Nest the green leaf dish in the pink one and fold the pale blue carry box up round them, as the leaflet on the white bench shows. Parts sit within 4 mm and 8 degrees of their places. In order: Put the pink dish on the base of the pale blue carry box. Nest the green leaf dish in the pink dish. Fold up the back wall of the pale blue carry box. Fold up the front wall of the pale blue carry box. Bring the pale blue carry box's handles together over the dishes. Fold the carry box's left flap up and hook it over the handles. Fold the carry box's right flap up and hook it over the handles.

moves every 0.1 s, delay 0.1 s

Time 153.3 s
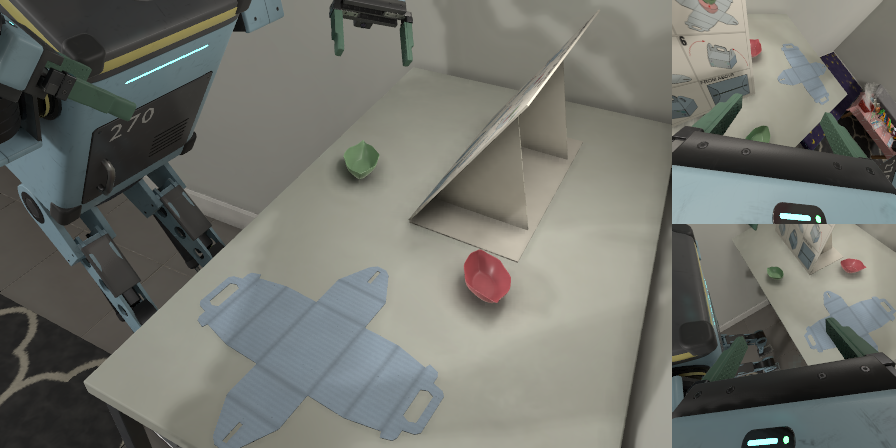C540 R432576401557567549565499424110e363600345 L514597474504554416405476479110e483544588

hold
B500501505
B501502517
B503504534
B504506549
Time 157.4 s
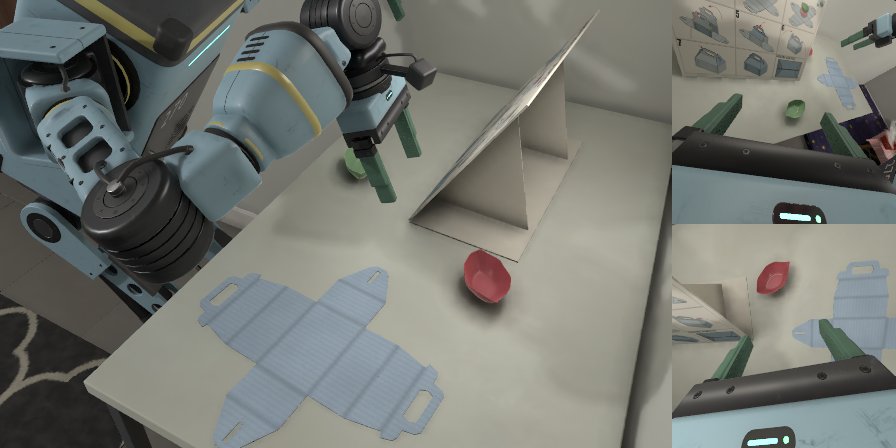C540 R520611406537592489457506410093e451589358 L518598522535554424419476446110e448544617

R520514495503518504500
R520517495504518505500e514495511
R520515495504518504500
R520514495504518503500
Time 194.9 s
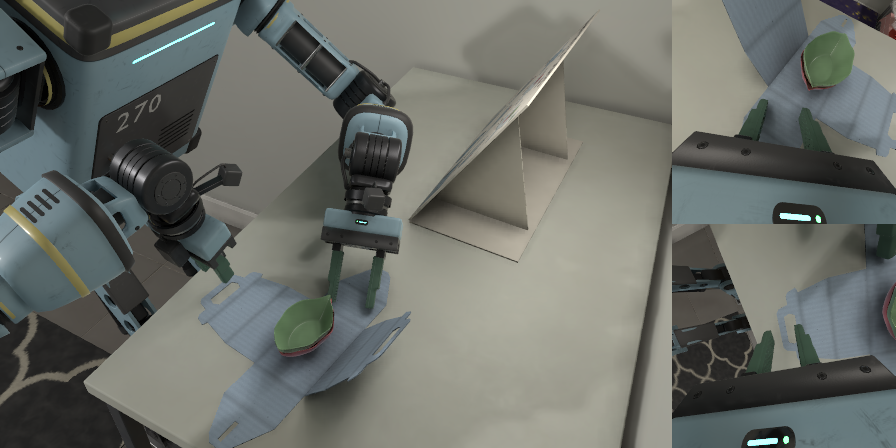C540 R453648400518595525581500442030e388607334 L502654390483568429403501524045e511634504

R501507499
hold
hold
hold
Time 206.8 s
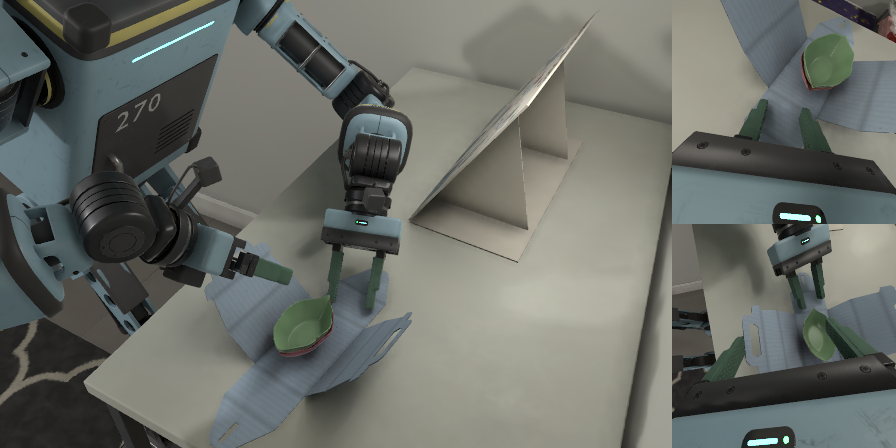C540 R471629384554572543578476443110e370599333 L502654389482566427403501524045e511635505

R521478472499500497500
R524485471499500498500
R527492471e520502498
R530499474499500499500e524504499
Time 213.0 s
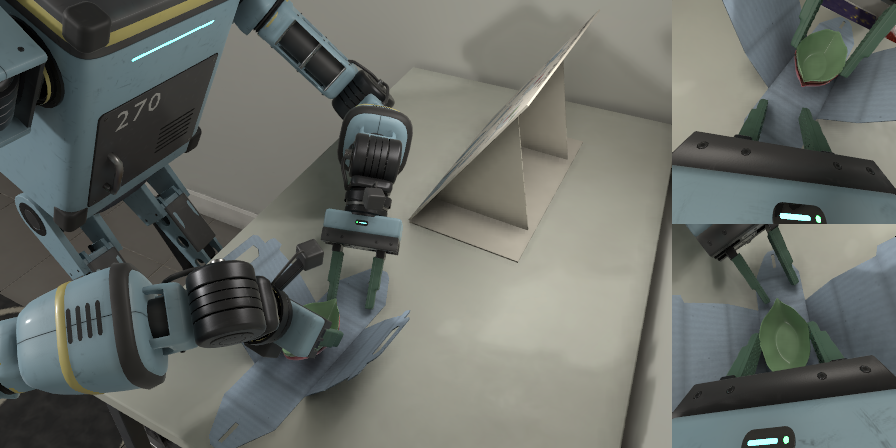C540 R490648375537577552581500442064e393611336 L502654389482566427403501524045e511634505

R501501500500501500516
hold
hold
hold
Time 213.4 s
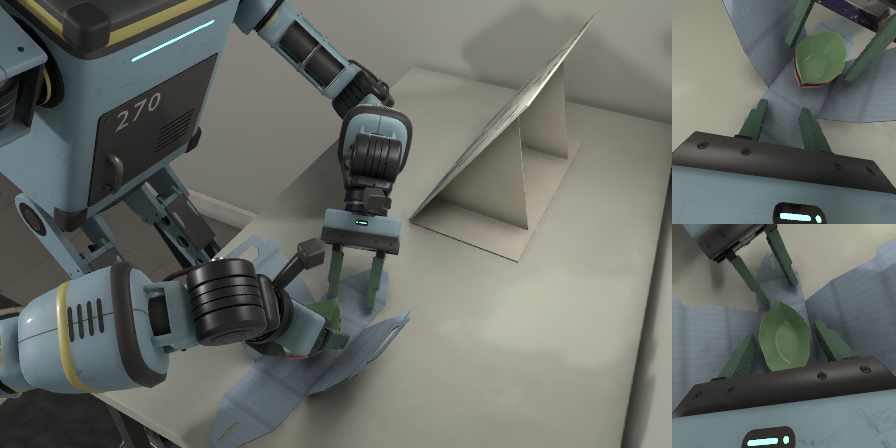C540 R490648375538577551581500441080e393611336 L502654389482566427403501524045e511634505

R500499499
R499491497
R497482495500500500507
R492472495499499498500
R487466498498499497509
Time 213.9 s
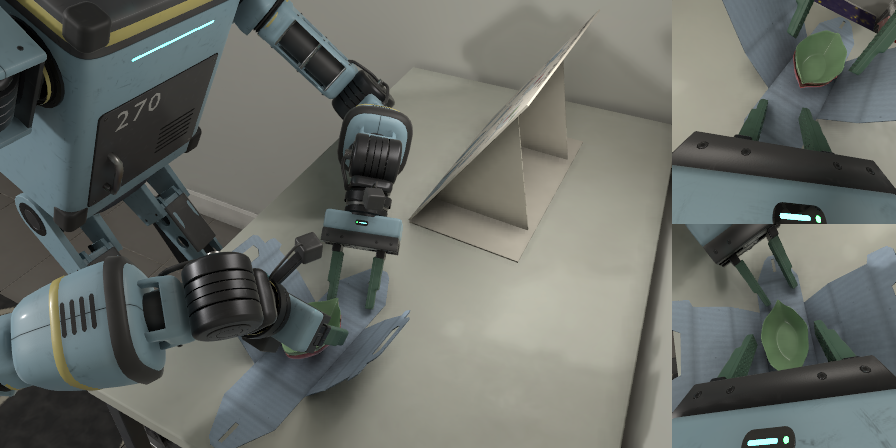C540 R489644374538577551581500441087e393609335 L502654389482566427403501524045e511634505

R482465504497500494500e477481492
R477468510495500491509
R474470513494500490500
R476472513495500490505
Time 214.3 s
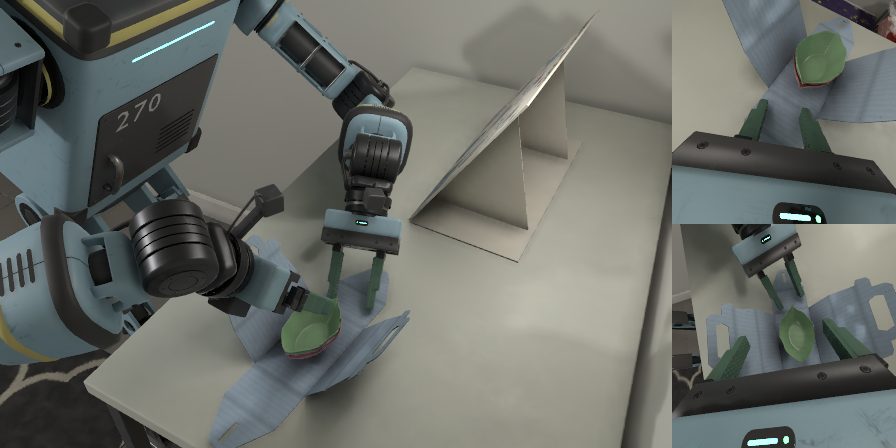C540 R483631375543576548581491441102e383602332 L502654389482566427403501524045e511635505

R481478511496499491500
R486483508497499494500
R492491504498500497500
R497497501
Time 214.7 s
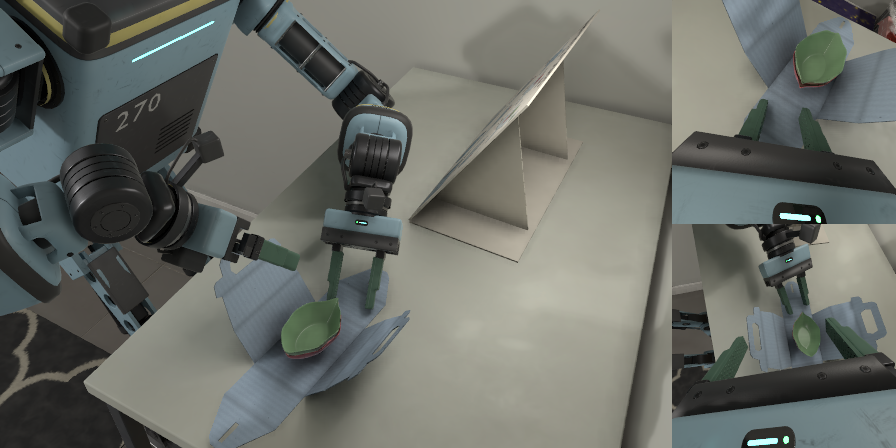C540 R472619381554572543578475443110e372596332 L502654389482566427403501524045e511635505

R500500500
hold
hold
R501508500501500500500
R502517501
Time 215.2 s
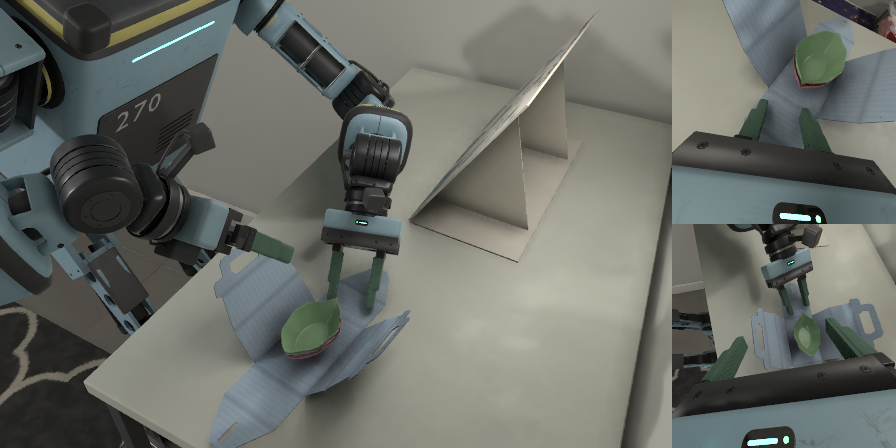C540 R471618381555572542578474443110e371595332 L502654389482566427403501524045e511635505

R504521499501500500500
R506518496
R508506492
R510494489500500499500
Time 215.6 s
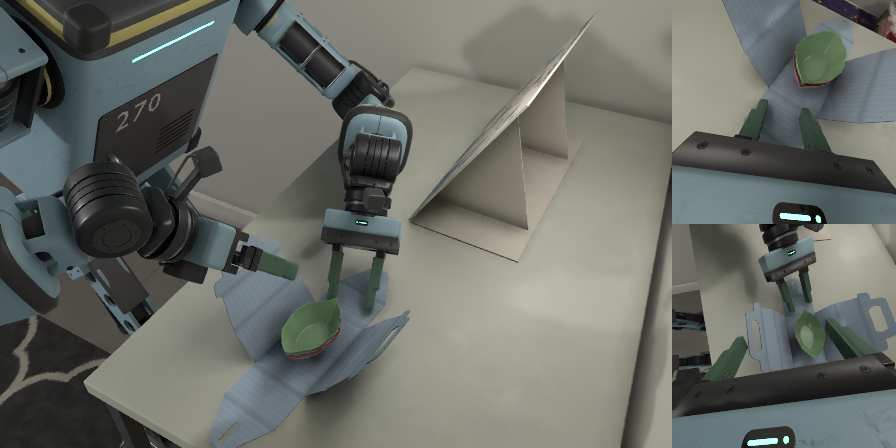C540 R473625381555572543578474443110e371598332 L502654389482566427403501524045e511635505

R513488483499500498500
R516488479
R521492477499500499500
R525497476
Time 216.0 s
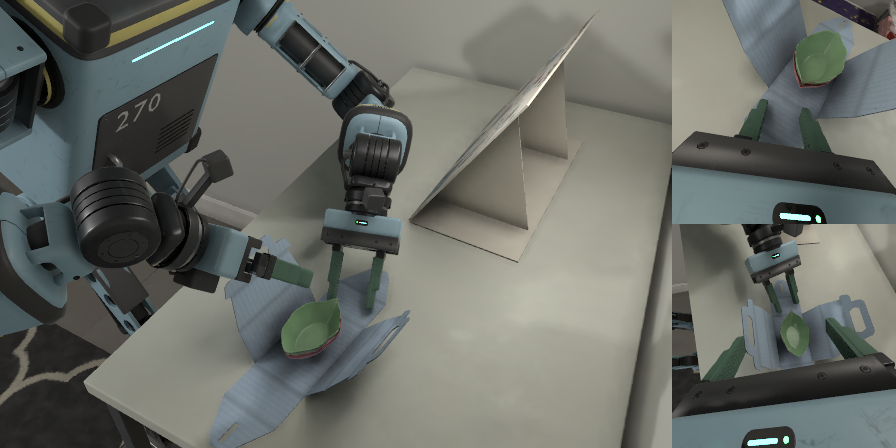C540 R478621374556571542578472443110e374598332 L502654389482566427403501524045e511634505

R528501477e522503499
R528504479e523504500
R527506481
R525508482
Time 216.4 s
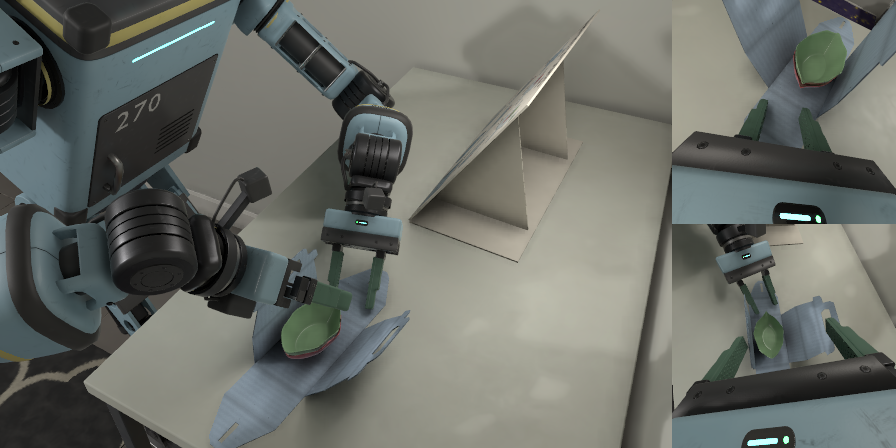C540 R490621364557571542578471444110e384600332 L502654389482566427403501524045e511635505

R522508484
R518506487500501500500
R511506492502501503500
R505506496505500507500
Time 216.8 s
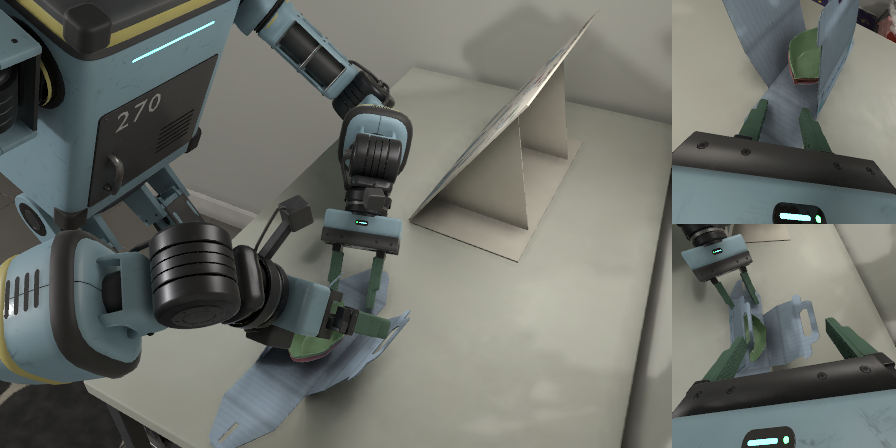C540 R499624357557571542577472443110e393603333 L502654389482566427403501524045e511635505

R503508498508500510500
R502509498510500512500
R501509499510500514500
R500507501509500513481
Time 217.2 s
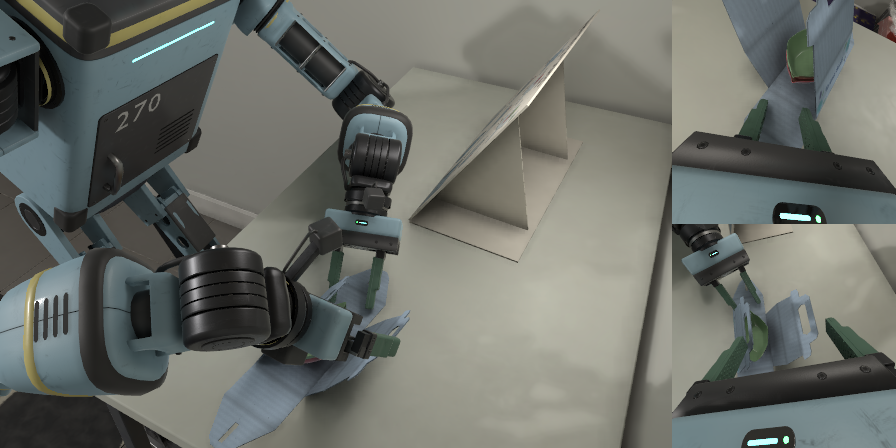C540 R500627356546573550580489441110e400603334 L502654389482566427403501524045e511635505

R492501507
R482496513500500501466
R477496516498500498500
R478498517499500498490
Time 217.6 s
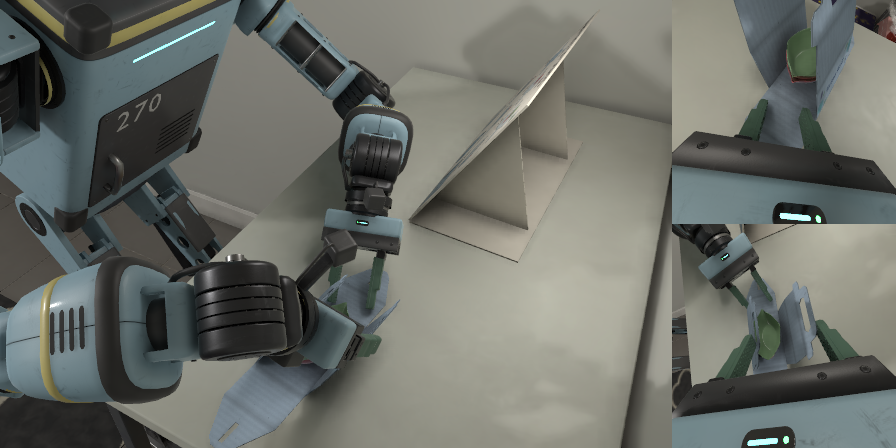C540 R498628358538574555580503441084e401603334 L502654389482566427403501524045e511635505

R481502515500500499490
R484505513500500500469
R487506510
R490504507500500500500
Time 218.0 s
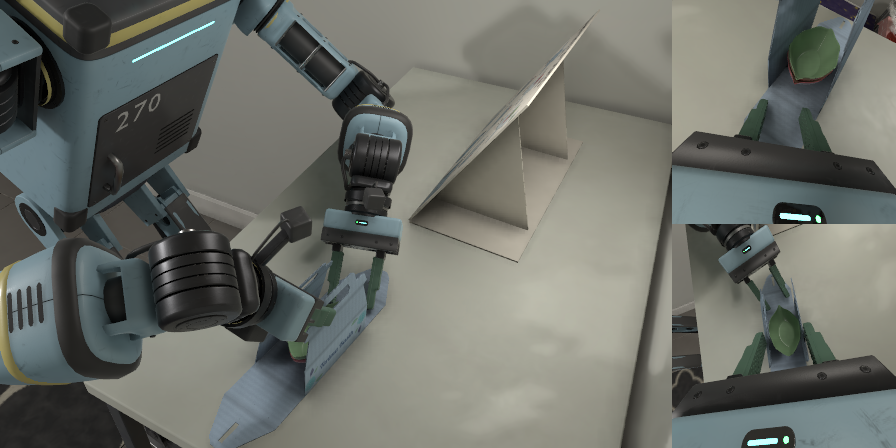C540 R488628366540574554580500441045e391603333 L502654389482566427403501524045e511635505

R495503504
hold
hold
hold
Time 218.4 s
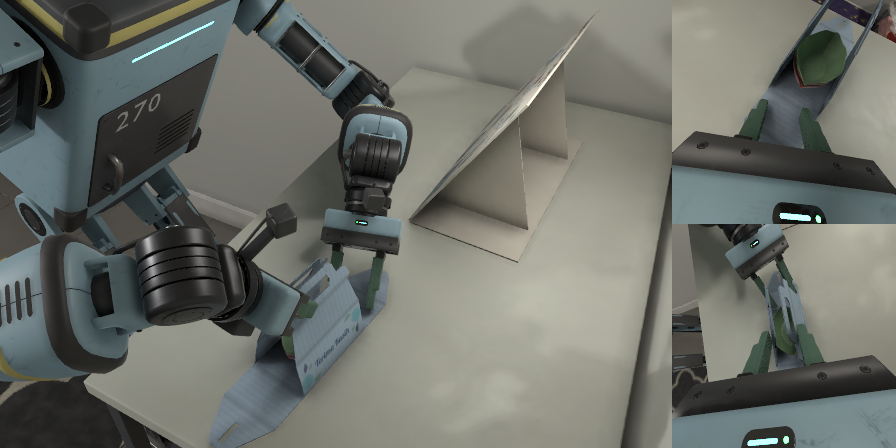C540 R485629368540574554580500440036e388603333 L502654389482566427403501524045e511635505

hold
R500503499500500500494
R500506499499500500490
R500508499499500500490
R500508500500500500490
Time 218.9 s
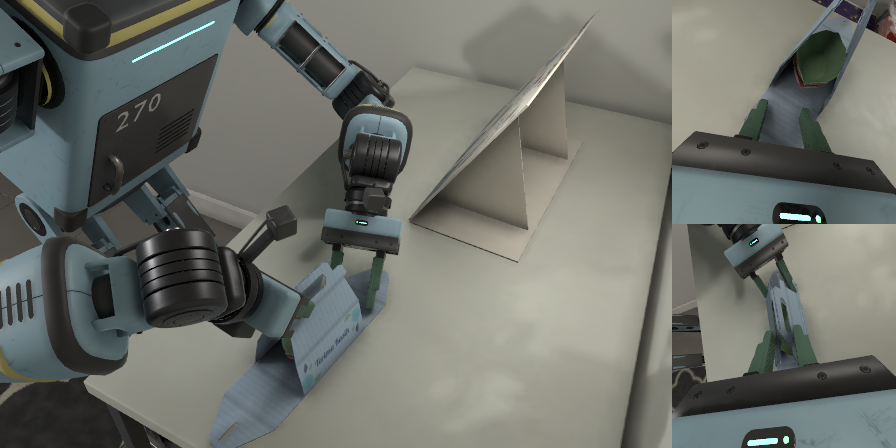C540 R485630368540574554580500440026e388604333 L502654389482566427403501524045e511635505

R500507500500500501490
R500505499500500501491
R501503499500500500494
R501503499
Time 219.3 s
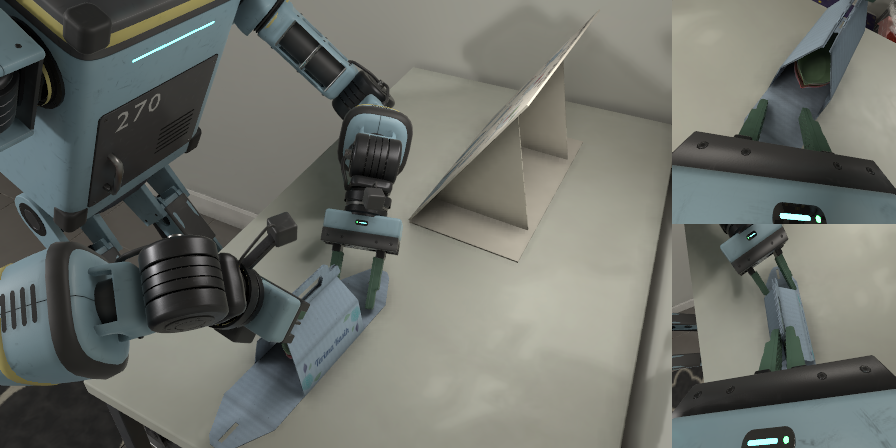C540 R485632368540574554580500441007e387604333 L502654389482566427403501524045e511635505

R501505499
R501509500
R500510500
R500510500
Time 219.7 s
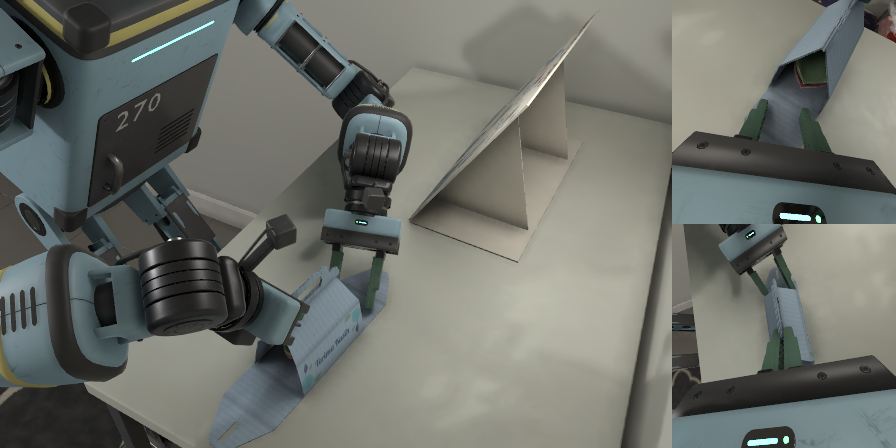C540 R485633368541574554580499441003e387605333 L502654389482566427403501524045e511635505

hold
hold
hold
R500508500 L500496501504501499497
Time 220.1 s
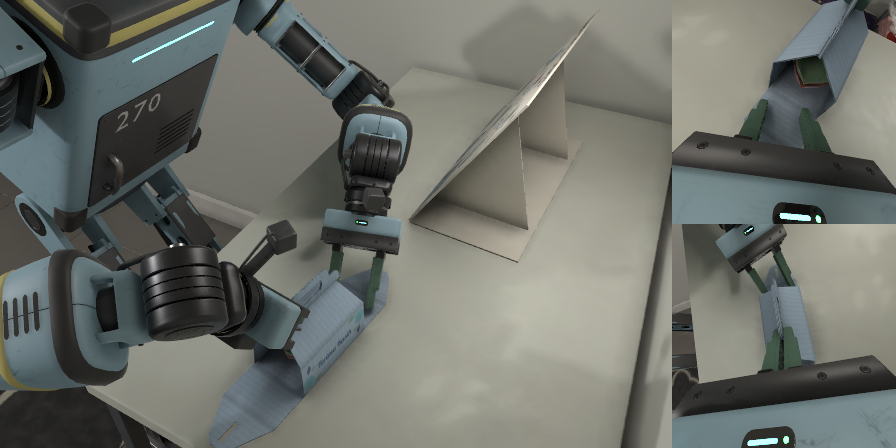C540 R485634368541574554580499441003e387605333 L502654389482566427403501524045e511635505

R500511500 L499485505506500499476
R500509500 L501481519504493500500
L505487539502485500472
R498501499502500499500 L507495549500482500500
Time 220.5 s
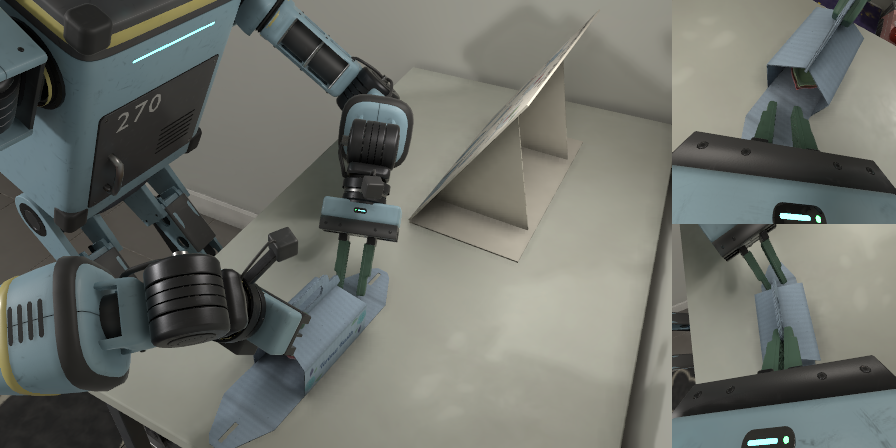C540 R485637368540574554580499441003e387606333 L502650393486570431402500520021e513632506

R497500497505500497500 L506501548500484500500
R497500495506500496500 L503511537500490500500
R496500495506500496500 L502517523500496500500
R497500496505500497500e492498500 L508514504
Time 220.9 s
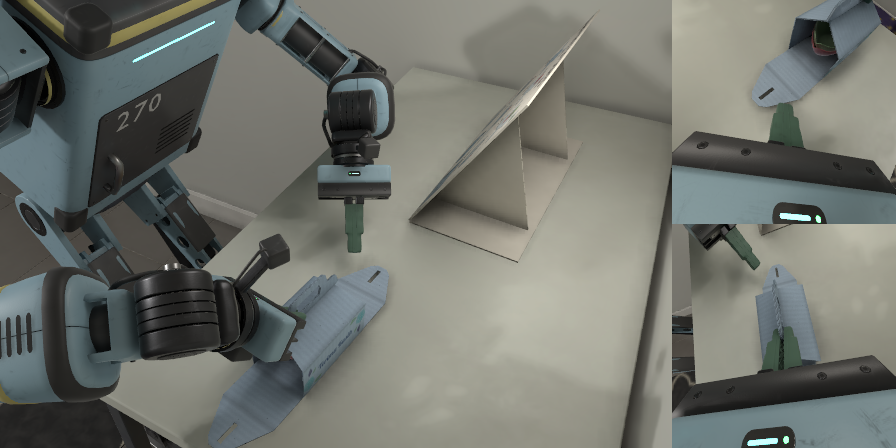C540 R484636367543569558580499441003e384607334 L504650413502570429400500498000e511636525

R498501497503500498500 L515504487
L515491479
L509481478
R500502500499500502500 L498472478
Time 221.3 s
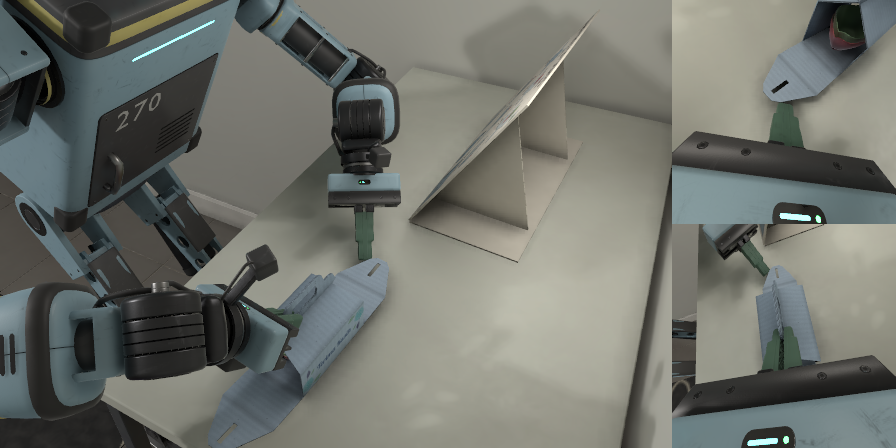C540 R484635366546564561580499441003e381606334 L509653411502570429400500497000e512635523

R501503502497500503500 L488468477
R502504503495499503500 L482471474
R502504504495499504500 L479478471
R502504504495500505500 L479490474
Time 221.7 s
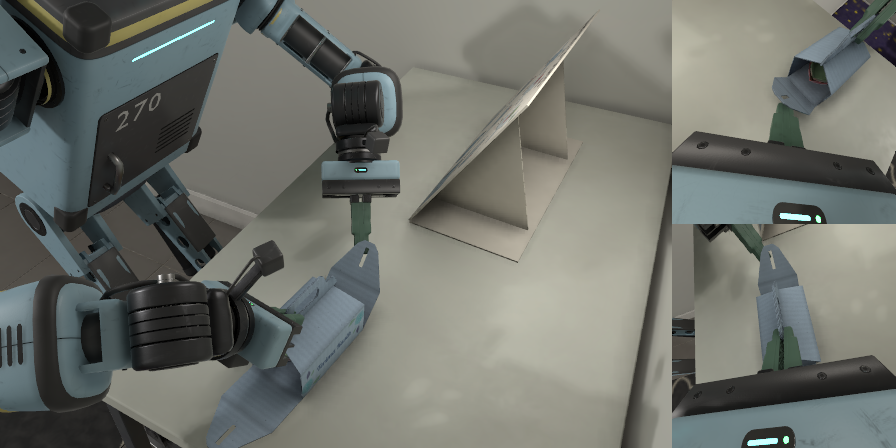C540 R484636367544568559580499441003e383606333 L505639400502571429400500497000e514631509

R502504503495500504500 L482499480
R502503503496500502500 L489502489
L496502495
hold
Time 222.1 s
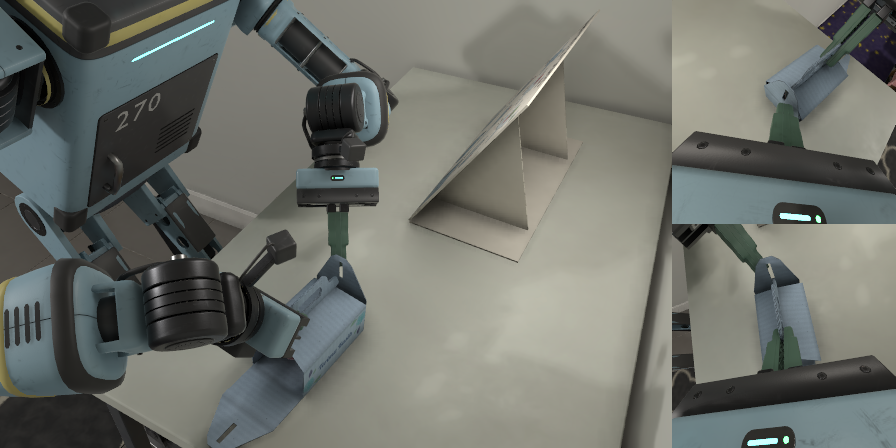C540 R485637368541574554580500441003e386605333 L498637391502571429400500497000e512631498

R500502501
hold
hold
R499500502
R498499502 L499500499
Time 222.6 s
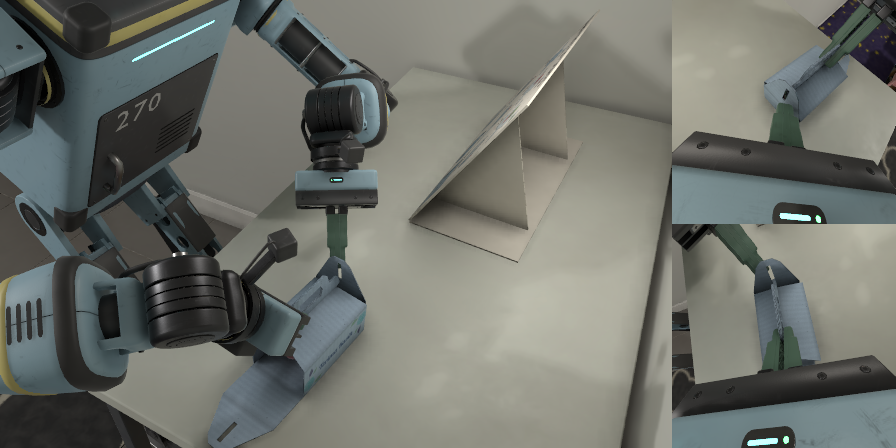C540 R485637368541574554580499440003e386605333 L498637390502571429400500497000e511631498

R499499502 L497500496
R500500501500500501500 L495500493
L494501491
L494501491
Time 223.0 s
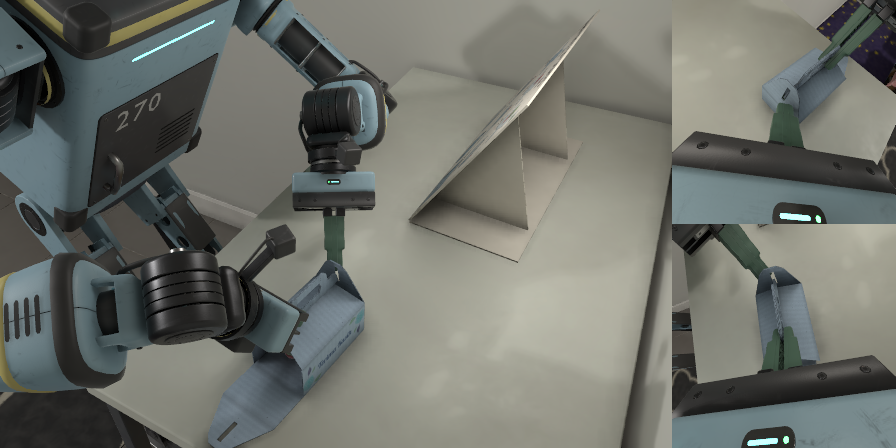C540 R485636368540574554580500441003e386605333 L496637389502571429400500498000e511631496

L496500494
L497499497
hold
hold
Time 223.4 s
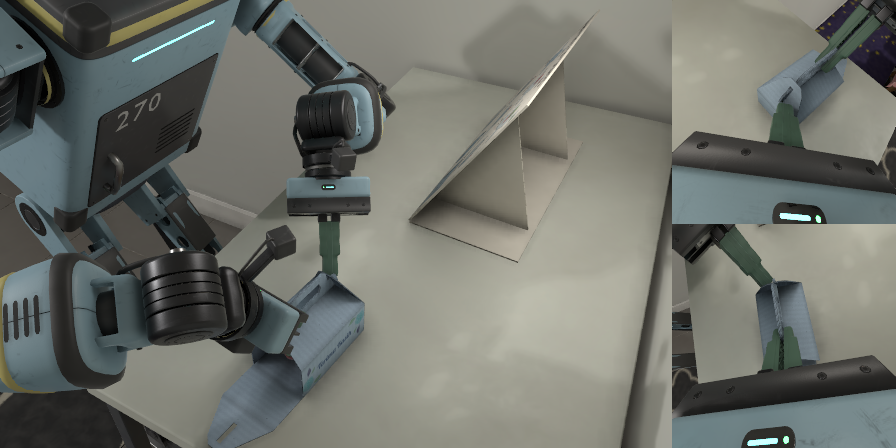C540 R484636368540574554580500440003e386605333 L495637387502571430400500497000e510631494

L502491506
R500501502500500500523 L504484512500503500510
R500500502 L505483508500509500508
R500497500 L502485499500515500511
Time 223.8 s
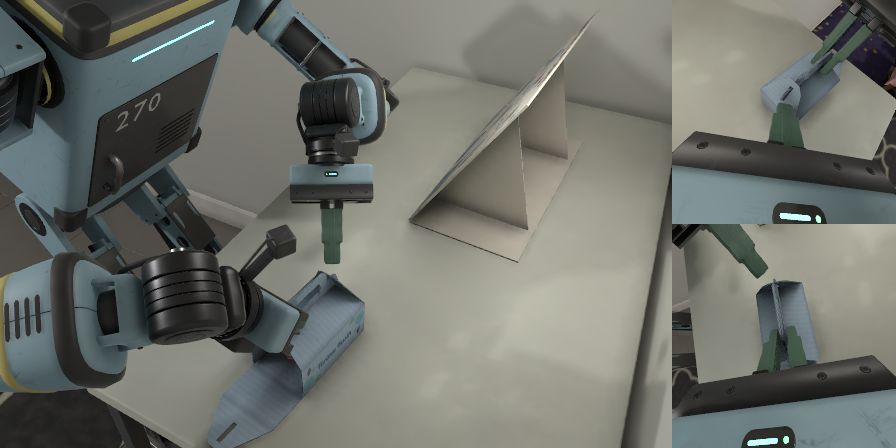C540 R484636368540574554580500441018e386605333 L496633390500571430400500501005e512629495

R497489493 L501487493500518500500
R491483486500501500493 L500488491500518500505
R479487480500506500500 L499489491500518500500
R469496476501511499486 L498489492500518500506
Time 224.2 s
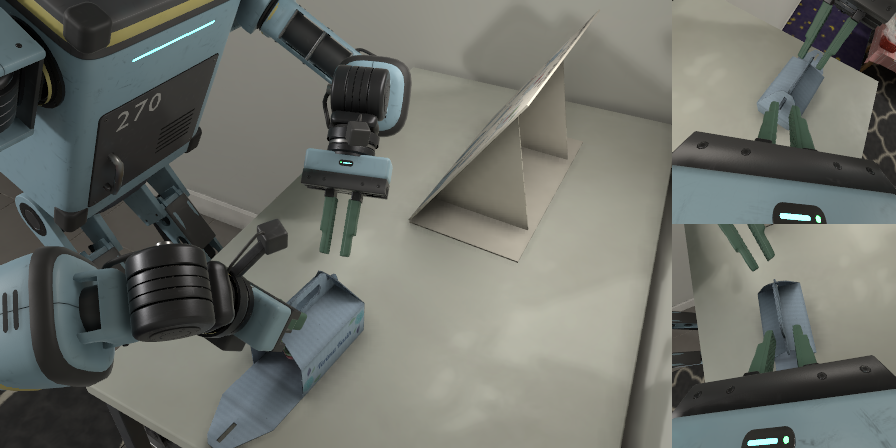C540 R482631364541574553579500439019e384603332 L496627387481571432404500527016e515623494

R464507474501515498500 L498488491500518500500
R463514475501517498495 L497489489500518500504
R463518476502518499500 L492493483500516500500
R464521476502517499495 L487498477500513500500
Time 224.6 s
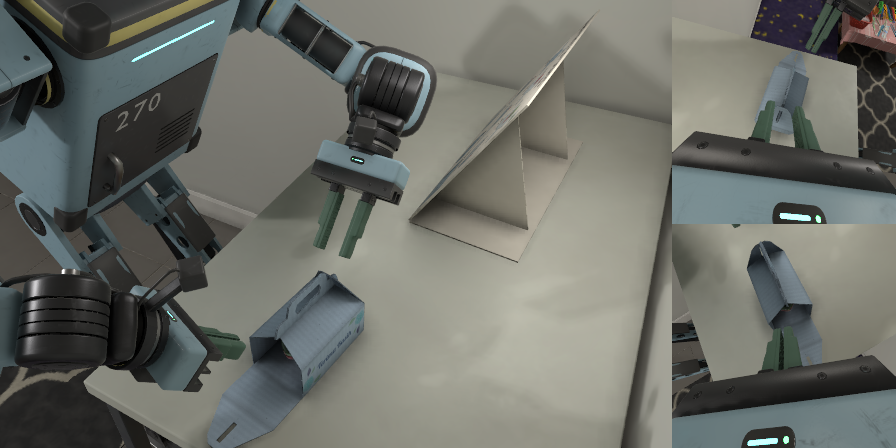C540 R466635353554572543563499422003e362594334 L495622382464571440414500552026e516617487

R469530479501513499500 L485508477500508500500
R475537484501508499500 L487519482
R484536490500504500500 L494524490
R491529494 L499523497
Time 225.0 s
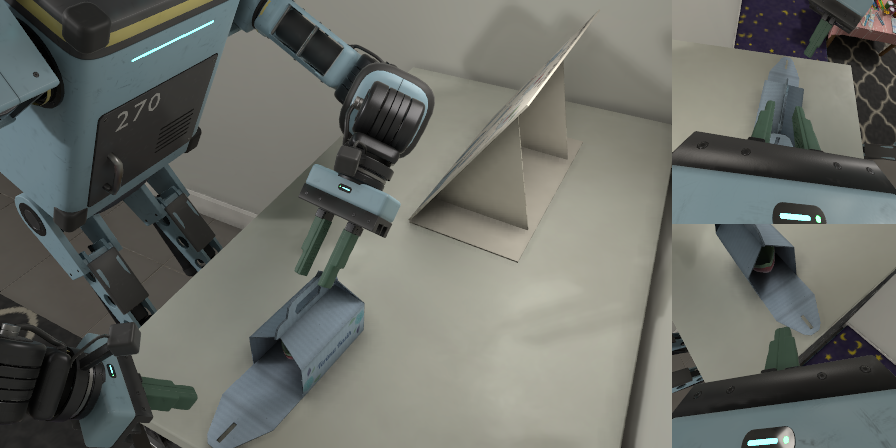C540 R453648345562571534549500413000e348583338 L489627374458571444420500560026e512614477

R497516498500500500500 L500514501
R499505499 L500505501
hold
L500500500500500500487
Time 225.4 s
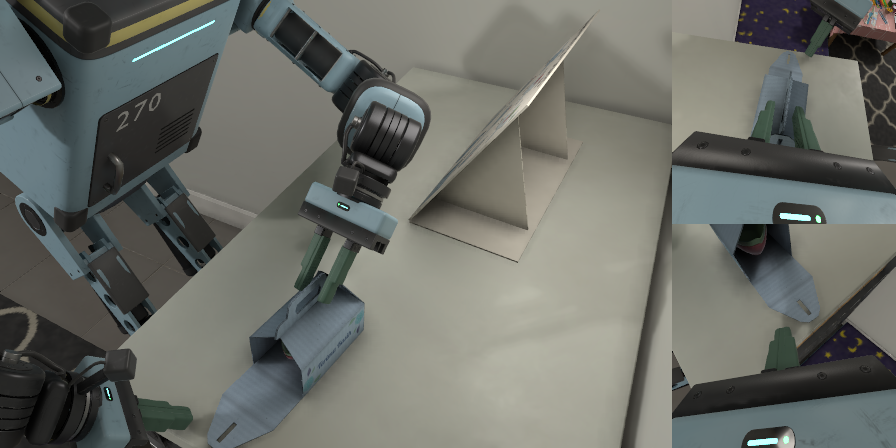C540 R452654344562571534548500412000e348584338 L489632373458571444420500560026e511617478

hold
R500500500
hold
L500500500500500500487
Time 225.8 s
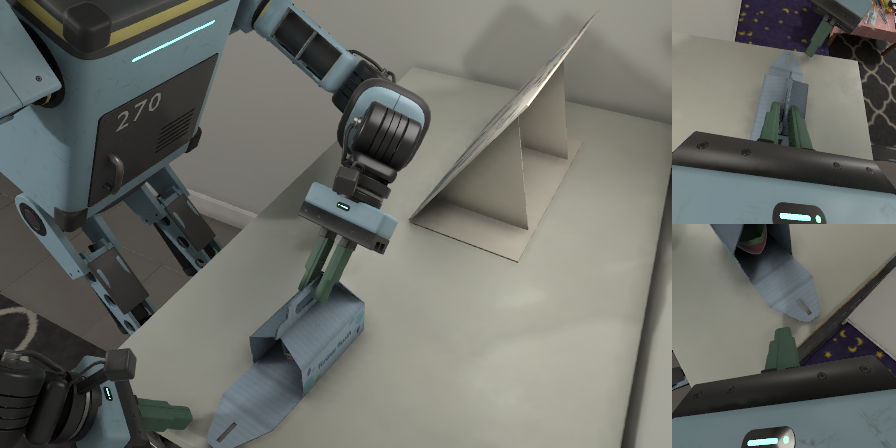C540 R452654344562571534548500412000e348584338 L489632373458571444420500560013e511617478

hold
hold
hold
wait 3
L502499502497499501500
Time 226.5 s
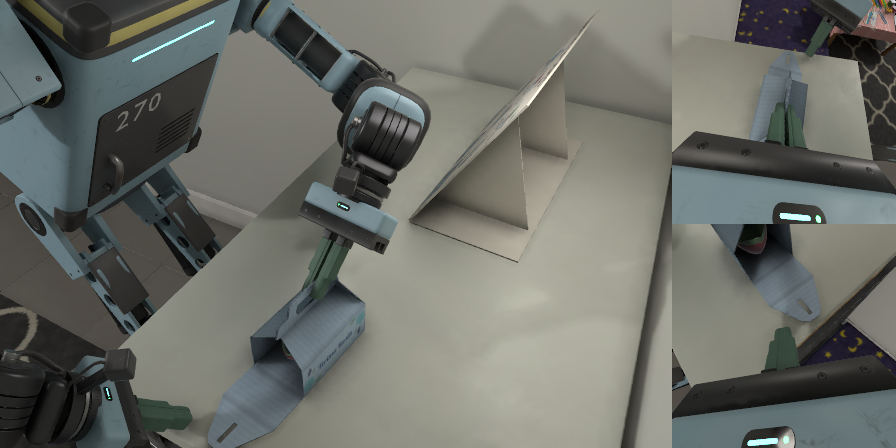C540 R452654344562571534548500412000e348584338 L489632373458571444420500560002e511617478

L504497504495499503500
L505497506494500505500
L504497505494501505500
L503497504495500503500
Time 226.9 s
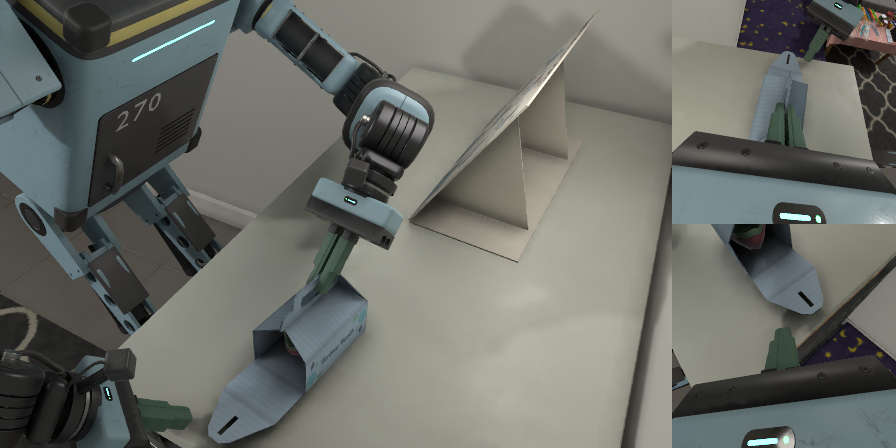C540 R452654344562571534548500412000e348584338 L491631375454564438420500559002e511620482

R502500499 L502498503497500502500
R511500494 L501499502498500501500
R520499490
R524491492
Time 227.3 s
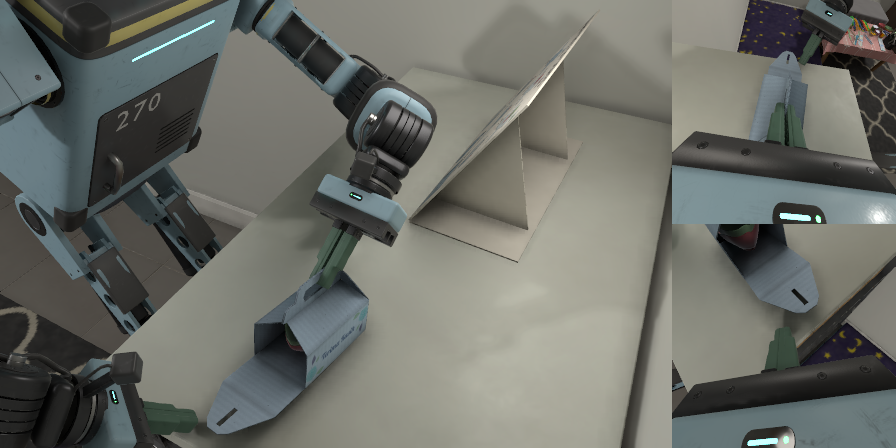C540 R455654342562571534548500412000e349586337 L491630376453560436420500559002e511623484

R523481497
R520471508 L499501498501500499500
R518467518 L497502497503501498500
R519470525 L496503496504501497500
